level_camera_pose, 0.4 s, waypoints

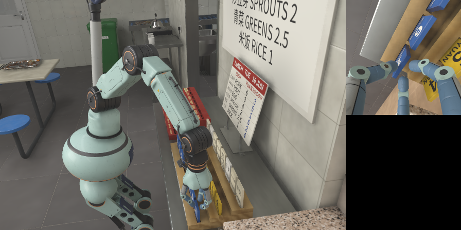R 44 719 718, 0 100 0, 99 0 13, 23, tips 0 -19 146, 17 9 147, -17 10 147. Base. Camera 815, -3 46 88, 100 6 0
R511680430500600500599500513023t500500500i500500500m500500500 B500500500

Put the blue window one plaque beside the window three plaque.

R511688430500600500599500513009t500506500i492496500m506496500
